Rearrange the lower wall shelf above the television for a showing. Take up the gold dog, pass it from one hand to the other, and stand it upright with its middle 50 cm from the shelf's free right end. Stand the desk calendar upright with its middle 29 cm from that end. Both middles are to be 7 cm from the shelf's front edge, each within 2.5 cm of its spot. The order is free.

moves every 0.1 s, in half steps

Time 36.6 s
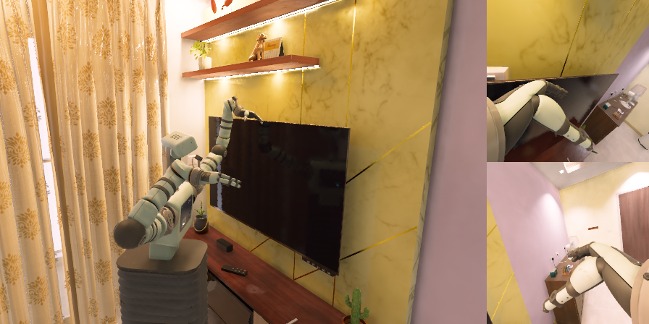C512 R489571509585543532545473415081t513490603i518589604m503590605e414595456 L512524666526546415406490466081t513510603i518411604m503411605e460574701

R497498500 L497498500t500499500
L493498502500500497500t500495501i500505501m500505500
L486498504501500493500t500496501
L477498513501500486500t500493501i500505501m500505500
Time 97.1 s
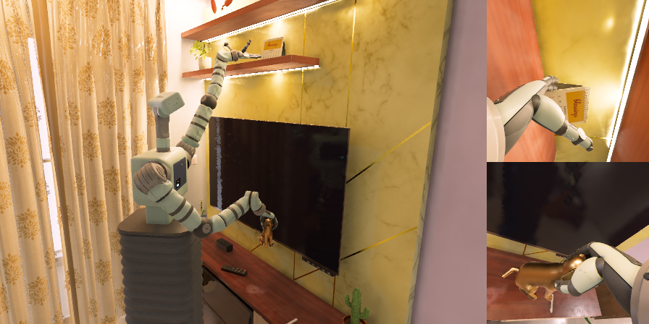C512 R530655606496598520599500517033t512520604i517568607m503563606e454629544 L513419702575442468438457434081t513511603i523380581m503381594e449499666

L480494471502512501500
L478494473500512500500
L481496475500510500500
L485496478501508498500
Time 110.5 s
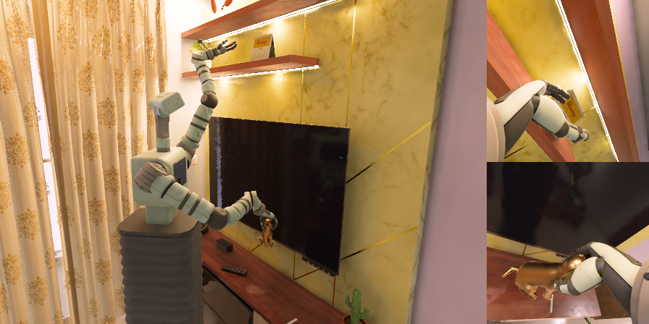C512 R529655606497598520599500517033t513519605i518567607m504563605e473610527 L479418685573458447441500419066t513500605i518421606m503422605e451497651

Re514476496
hold
hold
hold
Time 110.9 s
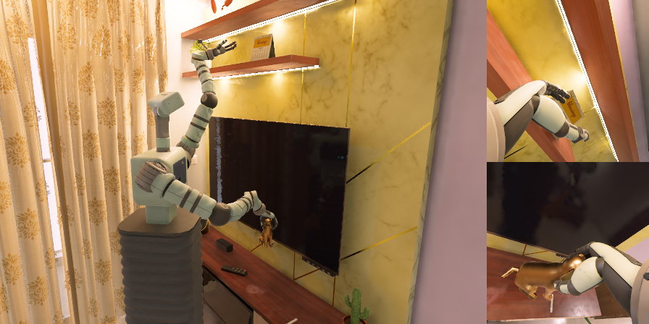C512 R530655606496598520599500517033t513519605i518567607m504563605e475607526 L478418685573457447441500419066t513500605i518421606m503422605e451497651

R499484494500502500500 L497504488500498500500t500498500i500502500m500502500
R502472494501504498500 L499514476500496503500t500497500i500501500m500501500
R506456489501506498500 L502526458499494504500t500499500m500501500
R508440486503510500500 L505538443499492504500t500498500m500501500
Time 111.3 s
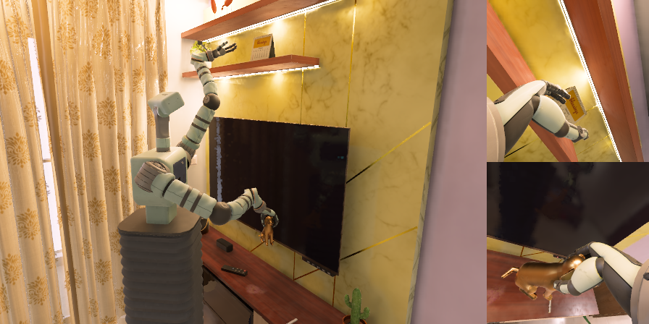C512 R531650605498598520599500514033t513519605i518567607m504563605e475605525 L479421681575458449444498417063t513498605i518422606m503423605e456499646

R512426482503512500500 L510548429501492506500t500492500i500504500m500503500
R513416480501514498500t502526491 L514556422499490507500t500499500i500499500m500501500
R511412480501514498500e516460492 L515562420498488506500t500502500i500500499m500499500e557558448
R509412482501514498500e516458492 L515562423499488504500m500499500
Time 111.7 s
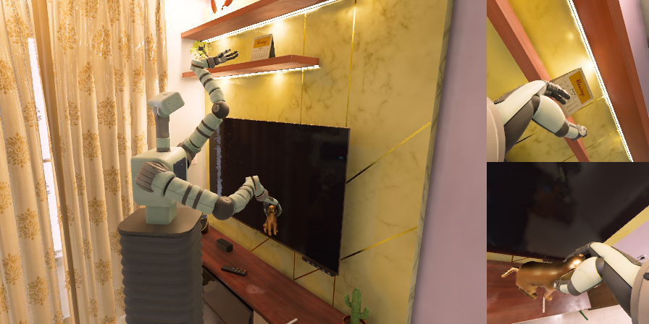C512 R534633601500598522600499504033t514519604i518567607m504563605e479598523 L483435665581461456451495413059t513496605i518423606m503424605e469510634

R508412481501514498500e515456494 L519564428500490503500m500499500
R508410481501516498500e514454496 L522564431500490500500
R506412479501516498500e512454497 L523566432498490499500e551582474
R503414480500516500500e511454499 L525568433498492499500e554586502
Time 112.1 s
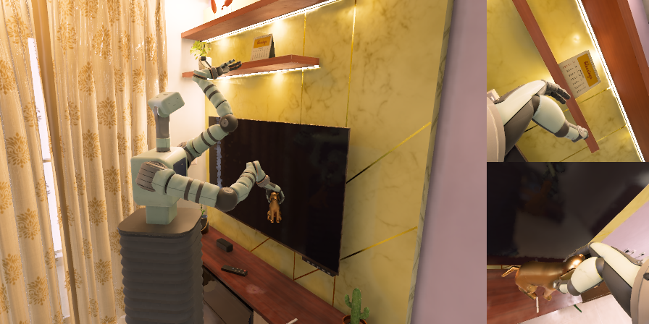C512 R536615597504597522600498492033t514519604i518567607m504563605e482588521 L488450650584460464458495409062t513498605i518423605m503423605e480527624

R503412480500516500500e511450499 L528570438501492498500e550588511
R503412480500514500500e508448499 L530570442502494497500e545588523
R501412480500514500500e507446501 L530572442502496497500e539592518
R499412479500516500500 L531574445502498497500e530592511
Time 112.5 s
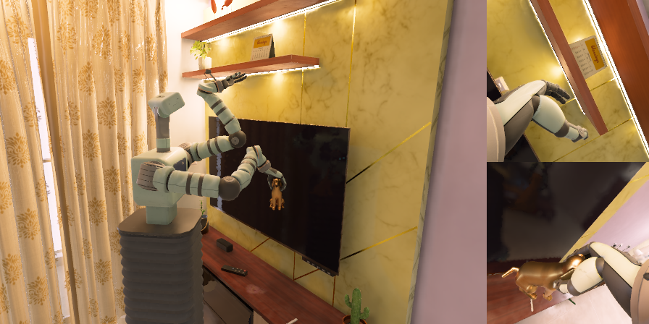C512 R538596592506597521598498480033t514519604i518567607m504563605e484577521 L496467636585457468463496407062t513498605i518423605m503423605e490546627

R496412476500516500500 L529576447505498497500e526590528
R494412475500516500500 L528576448505500497500e522586540
R494414475500516500500t500526491 L528578451505502497500
R494414475500516500500 L529580454505502497500
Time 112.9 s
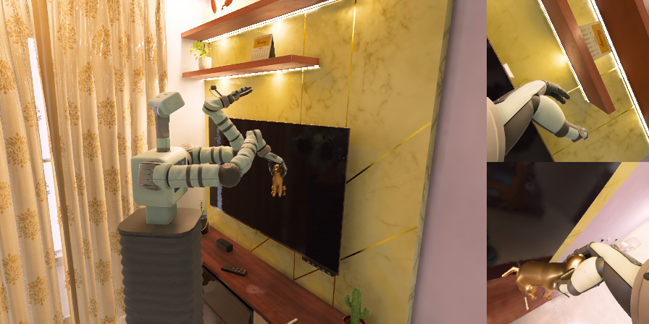C512 R538578587508598520595498468033t514519604i518567607m504563605e484564521 L503484625583455468464501407062t513498605i518423605m503423605e494566633

R494412475500516500500 L526580454506504499500
R491412475500516500500 L522580453506506499500
R488414473499516502500 L517582450506506499500e492578527
R487416472499516502500 L514582450504506501500e489570527
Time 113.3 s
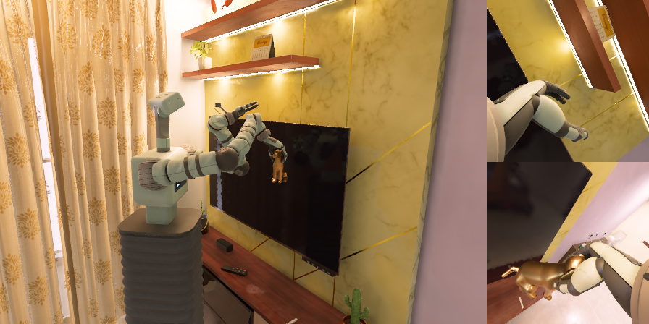C512 R537560581510598519590499457033t514519604i518567607m504563605e481548521 L509504614582455463461505408062t513498605i518423605m503423605e493585638

R487424474500516500500 L511580450506508502500e485566522
R488434480502512501500 L510580449506510502500e482562519
R491454485502508501500 L511580447505508504500e480558512
R493470489500506500500 L512580446505508507500e476558504
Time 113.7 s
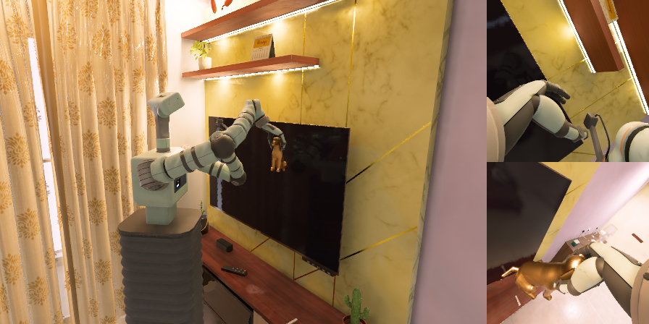C512 R535547576510598518586501448033t514519604i518567607m504563605e478538522 L512522603580458457456508411062t513498605i518423605m503423605e489599641

R495482493 L515578446505510507500
L515576446505510507500
L513568454505508507500
L510558462502506507500
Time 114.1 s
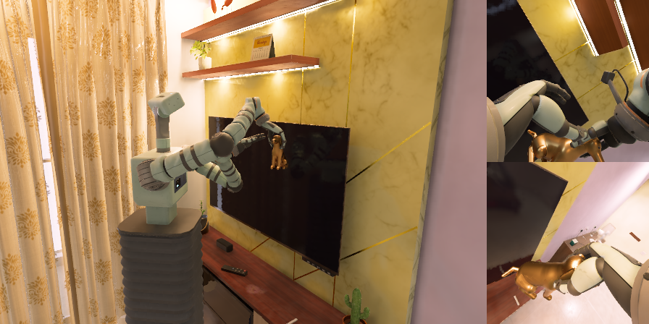C512 R535545576510598518585501447033t514519604i518567607m504563605e477537522 L516540591579463451450508414062t513498605i518423605m503423605e485609643

L507540472502506504500
R494494501 L502524484
L499510492502502501500
L497500498
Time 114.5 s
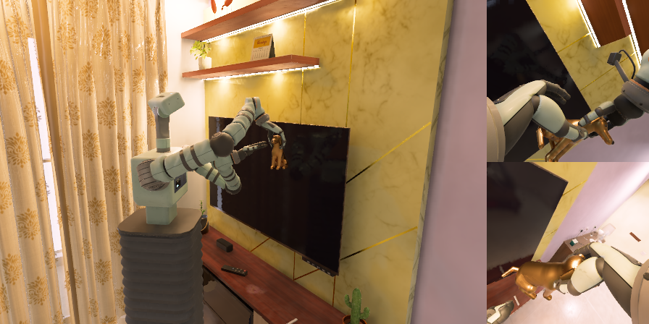C512 R535545576510598518585500447033t514519604i518567607m504563605e477537522 L518547586578465448447508415062t513498605i518423605m503423605e483611643

hold
hold
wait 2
R494496501 L498496503
Rt499526491i500496500
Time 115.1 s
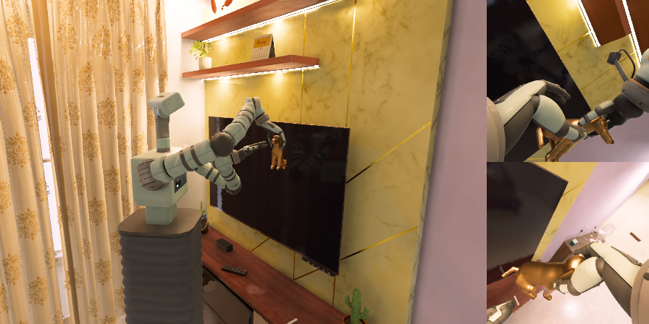C512 R535545576510598518585500447033t514519604i518567607m504563605e477537522 L518547587578466448447508416062t513498605i518423605m503423605e483611644

hold
hold
L501498498
L509500492498500499500
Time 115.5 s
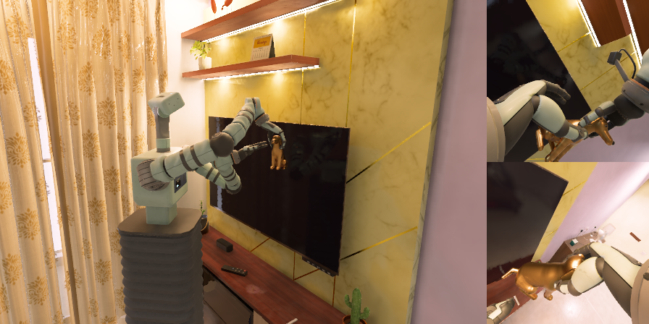C512 R535546576510598518585500447033t513519604i518567607m504563605e477537522 L518547587578466448447508415062t513498605i518423605m503423605e483611644

L518500486497500498500
L528500481495502496500
L531500476495502496500
L534500476497500498500e514474498
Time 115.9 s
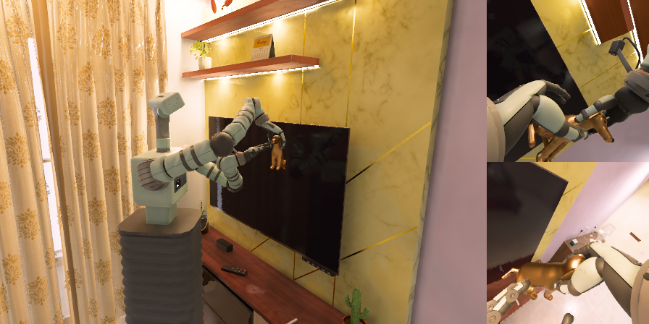C512 R535546576510598518585500447033t513519604i518567607m504563605e477537522 L525547583577462449447507416062t513498605i518423605m503423605e485608644

L533496475
L529492477498502499500
L523492480
L518492486
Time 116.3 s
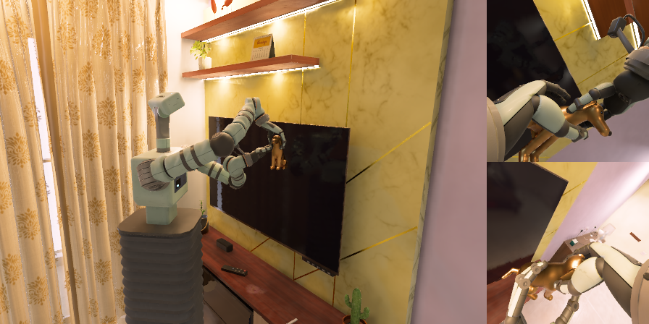C512 R535546576510598518585500447033t513519604i518567607m504563605e477537522 L532547578576460449447506416062t513498605i518423605m503423605e488603642

L512492492
L505494494
Rt502526491 L500496497
hold
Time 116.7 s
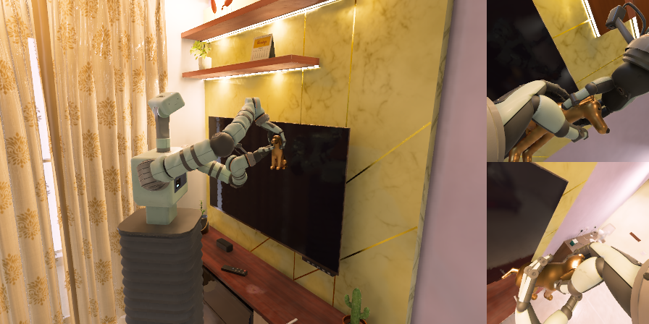C512 R535546576510598518585500447033t513519604i518567607m504563605e477537522 L535546576576461449446506416062t513498605i518423605m503423605e488601641

hold
Lt500496500i500507501m500505500
hold
Lt500496500i500506500m500505500
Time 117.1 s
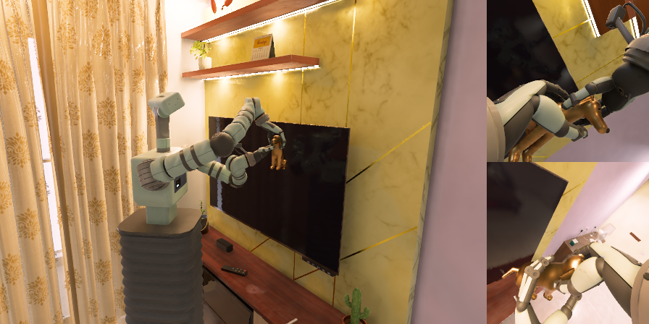C512 R535546576510598518585500447033t513519604i518567607m504563605e477537522 L535546576576461449446506416055t513495605i518428606m503427605e488601641

Lt500496500i500504500m500505500
Lt500496500i500505500m500505500
Lt500496500i500505500m500505500
Lt500496500i500505500m500505500
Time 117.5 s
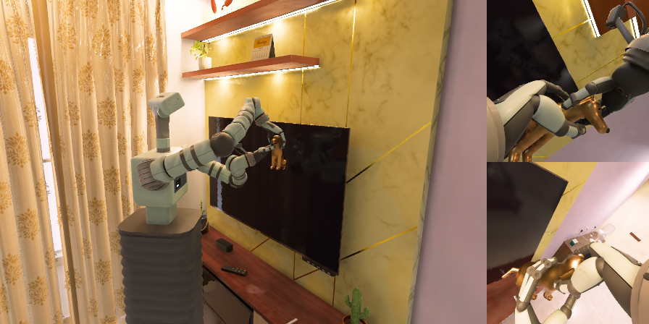C512 R535546576510598518585500447033t513519604i518567607m504563605e477537522 L535546576576461449446506416046t513491605i518434606m503432605e488601641

Lt500496500i500505500m500500499
Lt500496500i500505500m500499500
Lt500496500i500501500
Lt500496500
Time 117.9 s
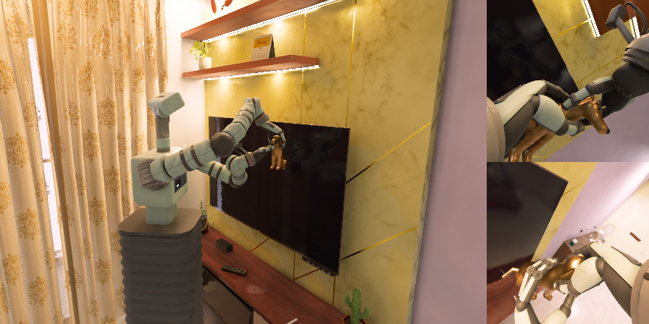C512 R535546576510598518585500447033t513519604i518567607m504563605e477537522 L535546576576461449446506416040t513486605i518437606m503431605e488601641

Lt500496500
Lt500495500
Lt500495500
Lt500493499i499506499m500503499
Lt501480494i499516496m500508498
Lt503467487i499524492m500513496
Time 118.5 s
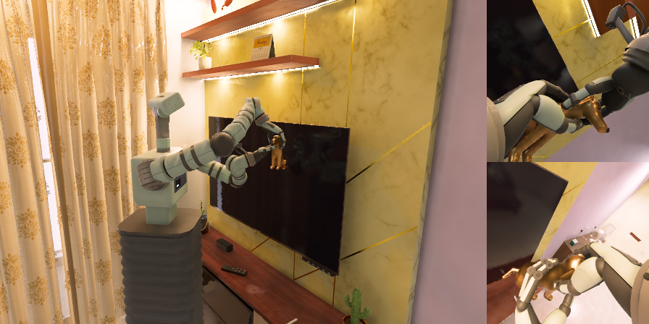C512 R535546576510598518585500448033t513519604i518567607m504563605e477537522 L535546576576461448446506416035t513482605i518437605m503433605e488601641

Lt504465485i499526492m500513497
Lt504465485i499526491m501513497
hold
hold
Lm500512497
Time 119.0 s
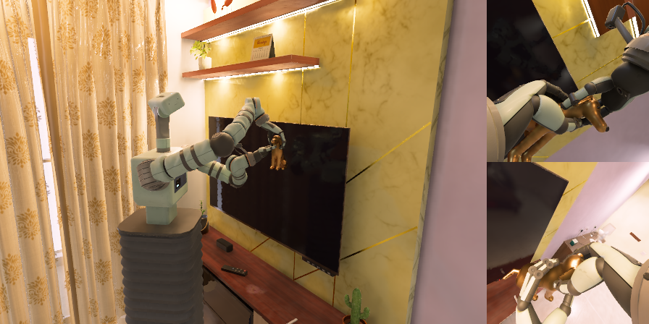C512 R535546576510598518585500447033t514519604i519567608m504563605e477537522 L535546576576461448446506416032t513481604i516438605m503434605e488601641

hold
R496496499t500514497i499498500m500488496
Rt499500500i500499500m500499500
Rt500499500i500501500m500501500
Rt500499500i500502501m500502500
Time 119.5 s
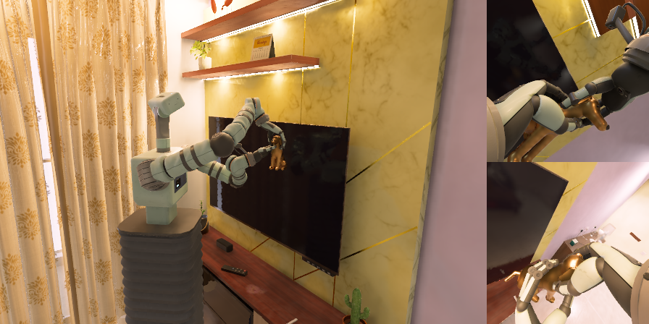C512 R535546576510598518585500447037t514516605i519568608m504564606e477537522 L535546576576461448446506416032t513481604i516438605m502435605e488601641

Rt500499500i500503501m500502500
Rt500499500i500502501m500503500
Rt500488499i500510498m500511500
Rt500478499i499515497m500516500
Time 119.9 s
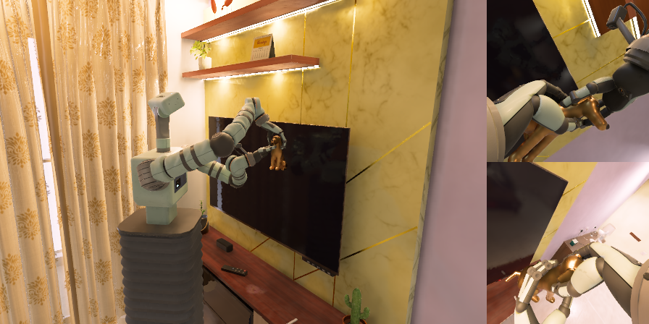C512 R535546576511598518585500447051t513510605i519575608m504571606e477537522 L535546576576461449446506416032t513481604i516438605m502435605e488601641

Rt499478499i499519495m500516500
Rt499488499i499513496 Lt502465485
Rt500498499i500505498
Rt500502501
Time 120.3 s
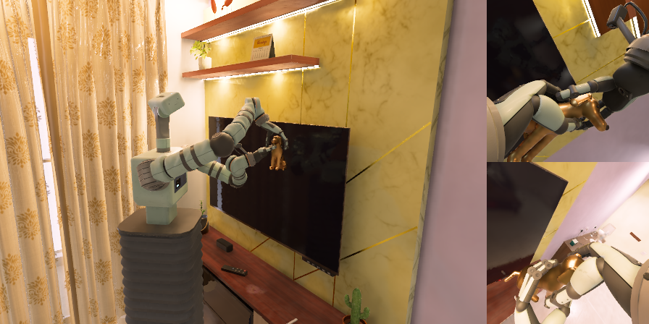C512 R535546576511598518585500447078t513494604i518587605m504584606e477537522 L535546576576461449446506416032t512481604i516438605m502435605e488601641

Rm499500500
hold
hold
R496490499
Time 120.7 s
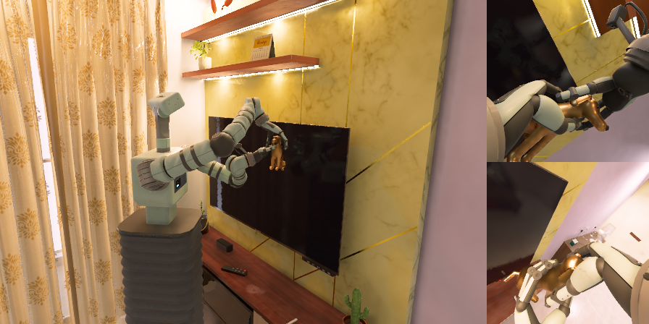C512 R535545576511598518585500447077t513495605i518586605m503584606e477537522 L535546576576461449446506416032t512481604i516438605m502435605e488601641

R494480498
R492466497i500503499
R491456493i500501500
R488448486i499500500
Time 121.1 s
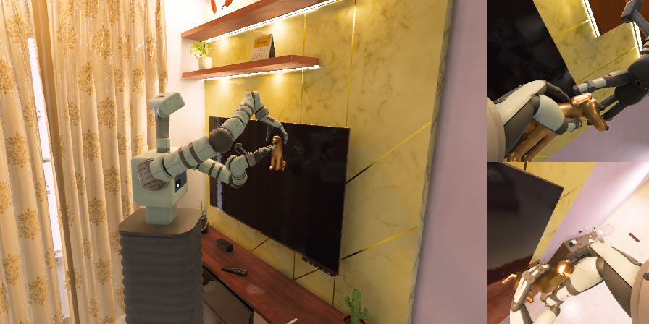C512 R534538574511598518585501447077t513495605i518586605m503584606e476533523 L535546576576461449446506416032t512481604i516438605m502435605e488601641

R485446478498498499500i500498500 L496494502
R479454463498494499500 L493484505501498498500
R475464445500492500500 L493472512501494498500
R472476426500490500500 L488454521502490497500
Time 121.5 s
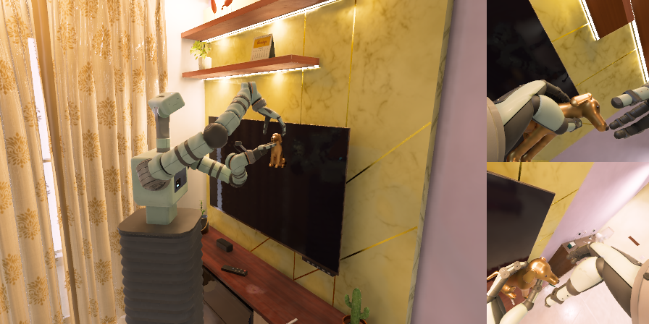C512 R530529565510598518588500452076t513495605i518584605m503584606e472528517 L534543579578461451449507414032t512481604i516438605m502435605e489600641

R467486413500486500500 L482436532504488495500t502465485
R464492407500484500500 L479422542504486495500e513466506
R462498406499486502500 L477414551504482495500e515460504
R464504407499486502500 L475410554505482494500e513460500
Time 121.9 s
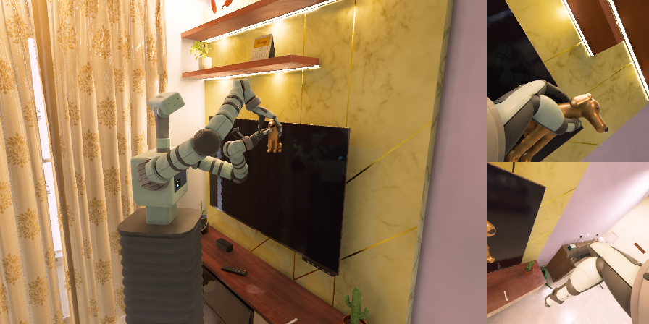C512 R523529544508598519592499462076t513495605i518584605m503584606e467531498 L530526588582460459459511409032t511481604i516438605m502435605e491594641

R466508411500484503500 L472410557505482494500e511462499
R468510421500486503500 L472410557504480495500e513454500
R474510433499490502500 L472412557502482497500
R479506453500492500500 L471414559501482496500
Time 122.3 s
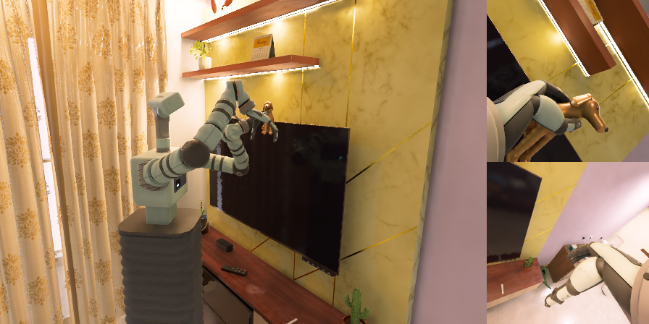C512 R517531527506598520596500471076t513495605i518584605m503584606e460539483 L525507601585458469472515405032t511481604i516438605m502435605e494584640

R486500473500494500500 L468416559502482494500
R492498491 L466416560502482497500
L466416562502480497500
L463418563502480497500e504440508
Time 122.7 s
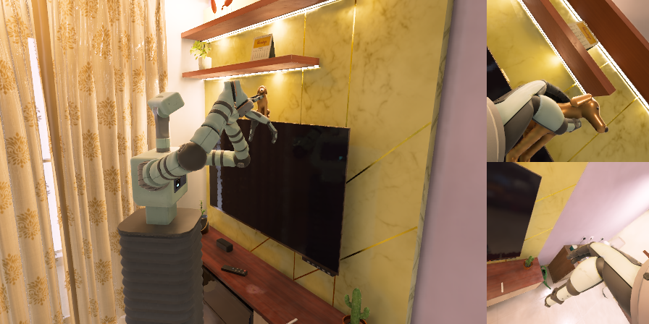C512 R516532524506598520596500473076t513495605i518584605m503584606e458540479 L518489614588457481487517402032t511481604i516438605m502435605e495573639

R498496503 L460418560501482498500e501436508
L458418559500482497500
L457420558501482496500
L457422558501482498500
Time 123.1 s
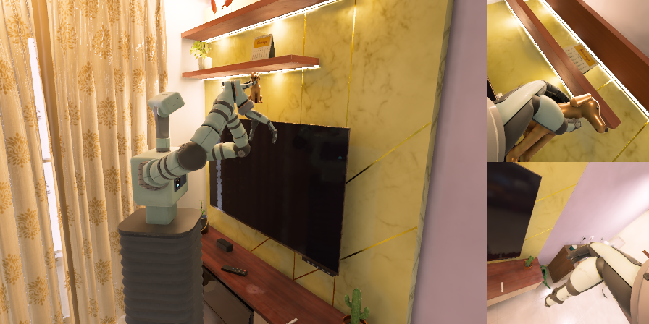C512 R516532524506598520596500473076t513495605i518584605m503584606e458540479 L510472627590456493500517401032t511481604i516438605m502435605e494559640

R496498502 L454422561501482498500
L452424561501482498500e487436520
L452426561501482498500e484438523
L450426563501482498500e481440521
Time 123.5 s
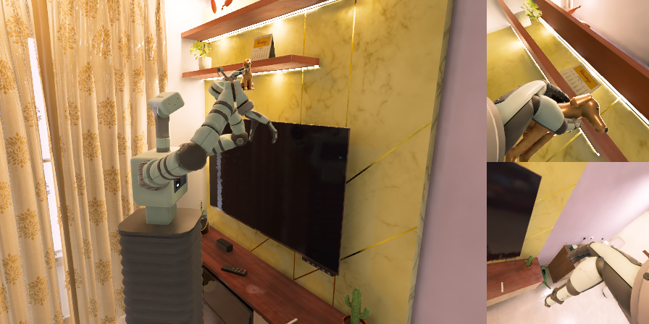C512 R516532524506598520596500473076t513495605i518584605m503584606e458540479 L500455641590456505514518403032t511481604i516438605m502435605e491544643

R496496502 L449428564500482500500e478440521
L449430561500484500500e476442524
L448430563501484498500e472444526
L449432564500482500500e469448529
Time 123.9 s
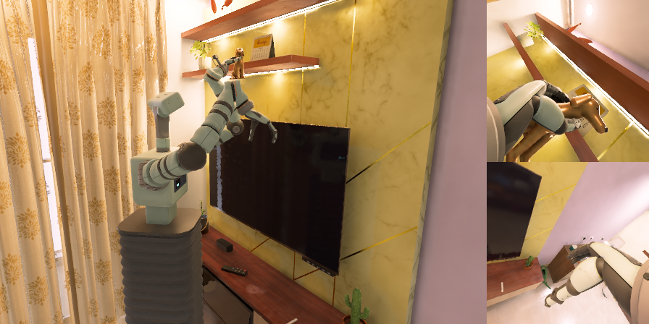C512 R516532524506598520596500473076t513495605i518584605m503584606e458540479 L490440655589457517527518405032t511481604i516438605m502435605e486530648

L451434568500482500500
L453436572500484500500
L456440575500484500500
L458442576501484498500
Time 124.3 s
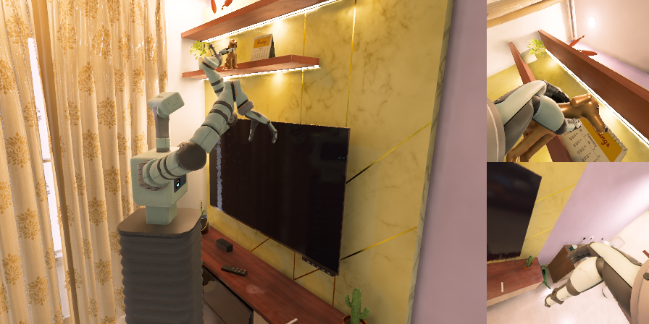C512 R516532524506598520596500473076t513495605i518584605m503584606e458540479 L481427672586458529538517409032t511481604i516438605m502435605e477519654

L459444577501486498500
L459444580502486501500
L458446582502484501500
L462452580501486498500
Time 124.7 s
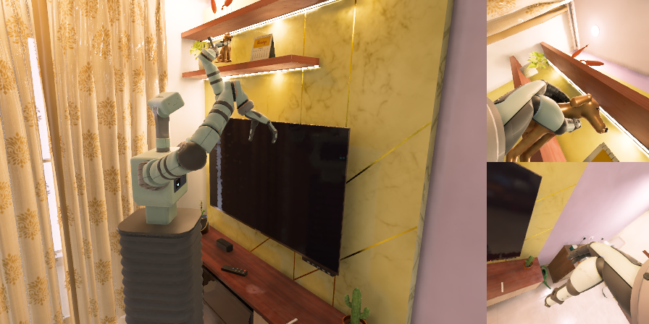C512 R516532524506598520596500473076t513495605i518584605m503584606e458540480 L472415690583458538548517414032t510481604i516438605m502435605e468510660

L472458577501488498500
L491468569503490500500
L512478563502492501500
L532490556
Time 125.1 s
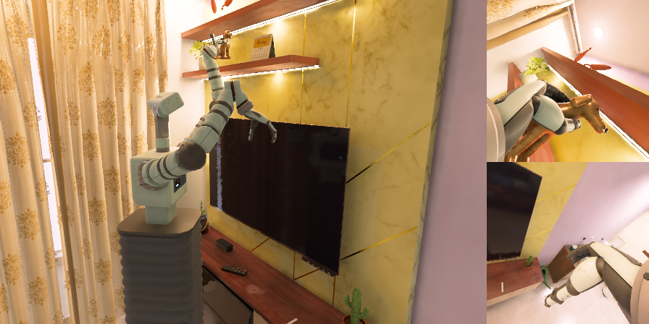C512 R515531525506598520596500473076t513495605i518584605m503584606e458540480 L472410706580459544554518418032t510481604i516438605m502435605e461506665

L547496547
L554500545t505465485m500511498
L553502542
L549502538
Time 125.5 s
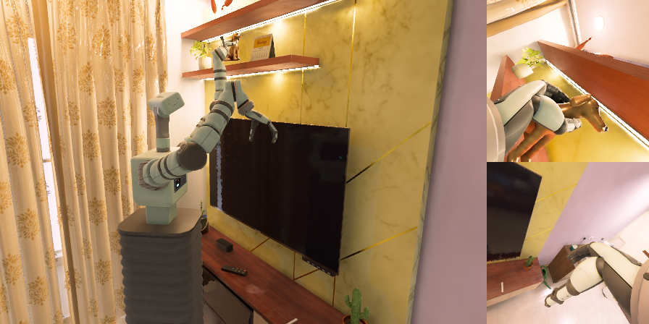C512 R516532525505598520596500473076t513495605i518584605m503584606e458540480 L485411717580458543554518418032t511481604i515438605m501435605e460507668

L541504535
L530506526
L522506517
L514502511
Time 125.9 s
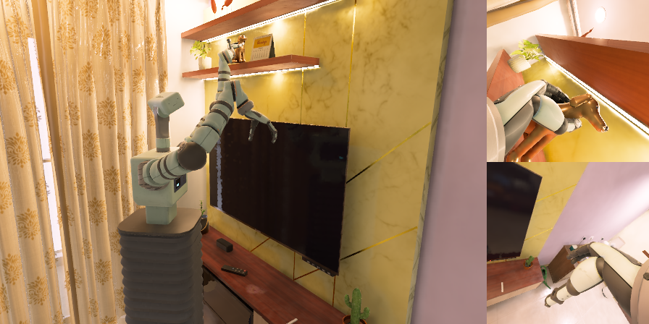C512 R516531525506598520596500473076t513495605i518584605m503584606e458540479 L493413723580458543554518418032t511481604i515438605m501435605e460507670

L506500505
L500498500
hold
hold
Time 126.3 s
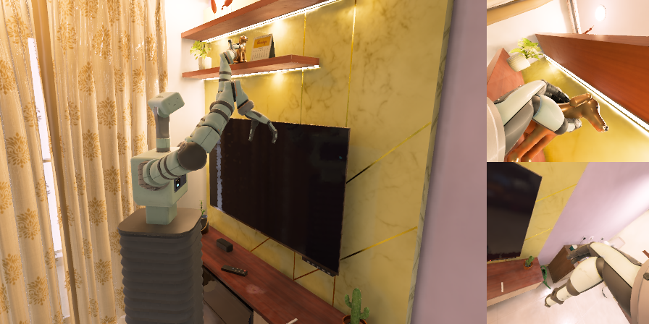C512 R516532525505598520596500473076t513495605i518584605m503584606e458540480 L494413723580458543554518418032t511481604i515438605m501435605e460508671

hold
hold
L494496495
R497498498
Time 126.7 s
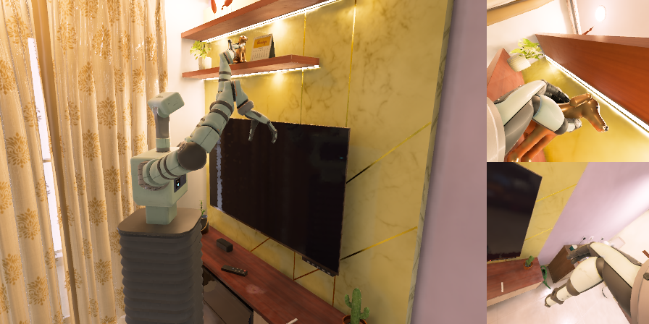C512 R516532525506598520596500473076t513495605i518584605m503584606e458540479 L494413723580458543554518418032t511481604i515438605m501435605e460508671

L495496496
hold
hold
L494498498
